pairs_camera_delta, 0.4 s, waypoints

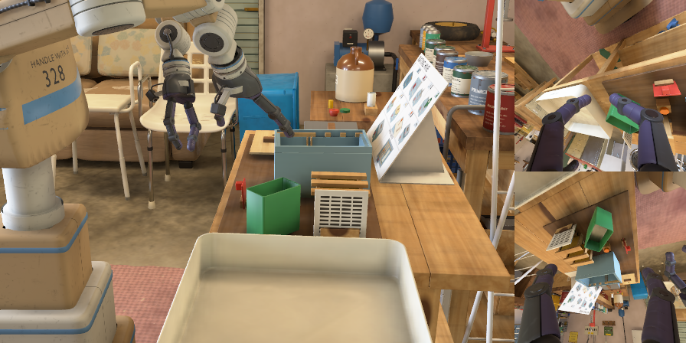R -8 -88 1205, 26 62 74, -88 -17 44, 126, tips 0 -74 146, 0 74 147. L -156 -60 1349, 12 98 -14, 49 6 87, 27, tips 0 22 146, 0 -21 147. Base. Camera 608, 0 -94 -35

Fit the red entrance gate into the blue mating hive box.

R: position x=+0 y=-1 z=+0 rotation rx=-0.1 ry=+0.0 rz=+0.0 thumb thumb_x=+0 thumb_y=+0 thumb_z=+0 index index_x=+0 index_y=+0 index_z=+0 | L: position x=+47 y=-35 z=+50 rotation rx=+14.5 ry=-15.3 rz=-18.6 grip=+1 thumb thumb_x=+0 thumb_y=+0 thumb_z=+0 index index_x=+0 index_y=+0 index_z=+0
